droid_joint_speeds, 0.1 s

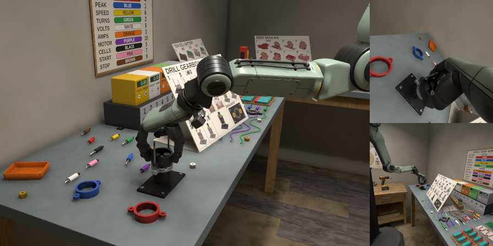R joints -61 12 81 -29 -62 24, 433 463 87, 19 -17 -97, 78 63 4, 49, tips 19 22 149, 32 91 150, 7 91 151, -13 52 67. Torso joints 819. Base. Camera -204 864 443, 76 -56 -34, -59 -81 1

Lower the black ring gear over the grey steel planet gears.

[-0.01, 0.01, -0.11, -0.03, 0.08, 0.06, 0.70, 0.000, 0.000, 0.000, 0.000, 0.000, 0.000, 0.000, 0.000, 0.000, 0.000, 0.000, 0.000, 0.000, 0.000, 0.000, 0.00]
